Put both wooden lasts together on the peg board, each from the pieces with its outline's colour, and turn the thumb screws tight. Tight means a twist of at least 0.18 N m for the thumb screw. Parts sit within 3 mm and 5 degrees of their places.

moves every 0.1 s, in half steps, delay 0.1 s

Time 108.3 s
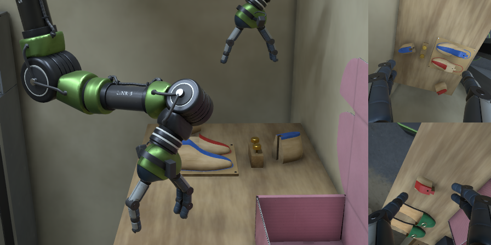C519 R484625474498600500585502553086t500448646i512551646m488551646e426564529 L548576617499600500401499484126t500575645i512426647m488426647e484490632

R493582460499556496500
R495562484498540497500
R496540495499524498500
R496520501499512498500
hold
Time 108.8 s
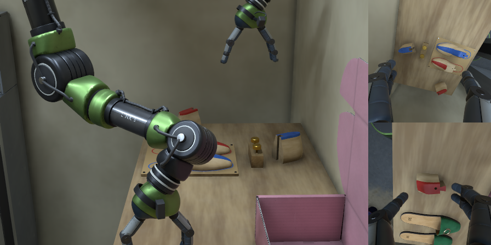C519 R484639467500600500597500523086t500448646i512551646m488551646e434561521 L548576618499600500401499484126t500575645i512426647m488426647e484489633

hold
hold
hold
R498506501t500495500i500505500m500505500
R498518501
R497540502502502499500
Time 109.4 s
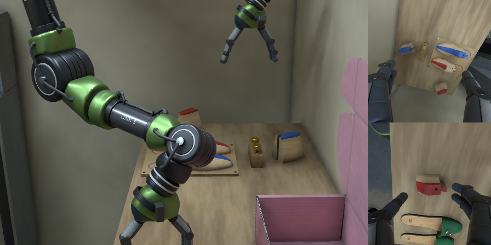C519 R484640467500600500598500522091t500445646i512553646m488553647e434561520 L548576617499600500401499484126t500575645i512426647m488426647e484490633

R497558502m500502500
R494568502
R496564501
R496548501
R497532502
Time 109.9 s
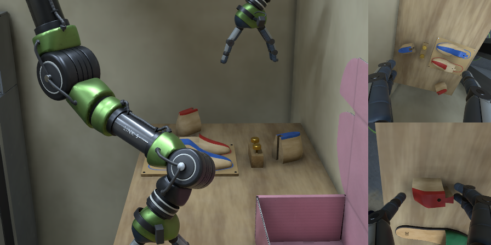C519 R483653467500600501598500521096t500443646i512556646m488556647e438559517 L548576617499600500401499484126t500575645i512426647m488426647e484490633

hold
hold
hold
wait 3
R498498501t500505500i500495500m500495500
hold
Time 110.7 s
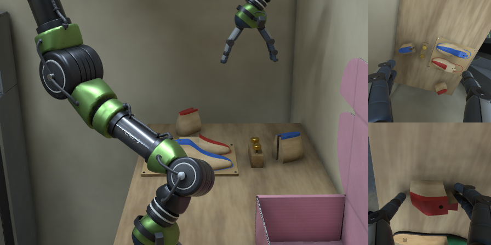C519 R483655467500600500598500521096t500443646i512556646m488556647e439558516 L548576618499600500401499484126t500575645i512426647m488426647e484489633

Ri500494500m500495500
R500498503t500505500i500494500m500495500
Rt500505500i500494500m500495500
Rt500505500i500494500m500495500
Rt500505500i500495500m500495500
